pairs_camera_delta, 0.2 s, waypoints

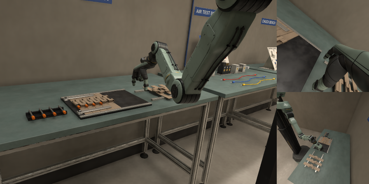R 7 -37 1247, -6 95 29, -59 -27 76, 68, tips 20 -3 148, 19 115 150, 8 52 90, -13 48 80. Camera 403, 7 -95 -30

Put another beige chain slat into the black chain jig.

position x=+44 y=-6 z=+29 rotation rx=+0.1 ry=+0.2 rz=+0.4 grip=+1 thumb thumb_x=+0 thumb_y=-1 thumb_z=+0 middle middle_x=+0 middle_y=+0 middle_z=+0 ring ring_x=+0 ring_y=+1 ring_z=-1
